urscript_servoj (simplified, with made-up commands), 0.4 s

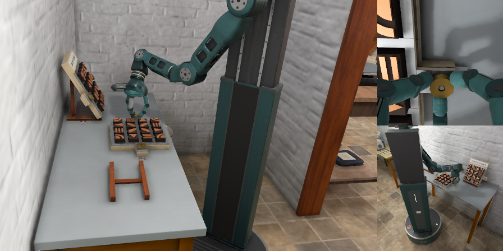R joints 99 27 70 39 -110 77, 81 -430 46, 0 0 -100, -97 -24 0, 25, tips 0 -19 153, 19 11 153, -18 10 154. Torso joints 733. Base. Camera 1215 411 637, -81 -41 -41, -49 87 9
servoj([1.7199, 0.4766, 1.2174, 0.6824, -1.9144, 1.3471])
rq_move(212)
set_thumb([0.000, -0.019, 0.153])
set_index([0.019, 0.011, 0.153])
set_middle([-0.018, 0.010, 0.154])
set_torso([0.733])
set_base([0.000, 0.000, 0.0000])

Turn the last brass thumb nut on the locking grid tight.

servoj([1.7322, 0.3689, 1.3948, 0.6995, -1.6871, 1.7297])
rq_move(244)
set_thumb([0.000, 0.004, 0.139])
set_index([-0.012, -0.007, 0.131])
set_middle([0.012, -0.007, 0.132])
set_base([0.000, 0.000, 0.0003])
